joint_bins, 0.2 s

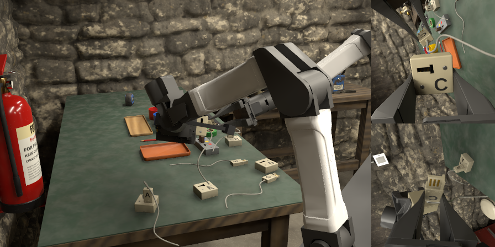R joints 33 15 114 -22 65 -79, 503 24 1026, 50 82 -27, -40 -6 -91, 24. L joints 5 15 104 3 43 59, 503 114 1044, 52 -77 -37, -11 36 -92, 54. Camera -67 871 1357, 59 -74 -31, -79 -62 -3

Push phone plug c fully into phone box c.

136 127 149 77 116 105 47 118 145 123 89 107 130 151
